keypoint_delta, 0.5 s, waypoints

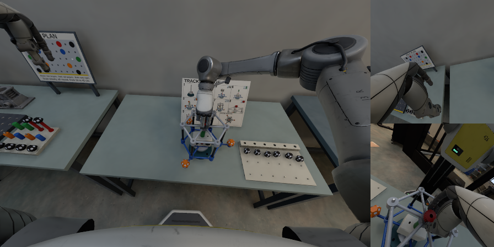R 92 458 389, 1 100 -1, -18 0 -98, 27, tips 15 29 134, 26 73 135, 6 72 135, -11 47 61. L -402 174 382, 0 100 0, 47 0 -89, 35, tips 13 -16 134, 16 -87 136, 7 -47 80, -11 -43 71. Base. Camera 1486, 0 77 64, 100 0 0

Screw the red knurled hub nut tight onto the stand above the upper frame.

R502500498521500464476500539t500519494i498491498m500490497r500500500 L500500500502500496497500504t500500500i500500500m500500500r500500500 B500500500
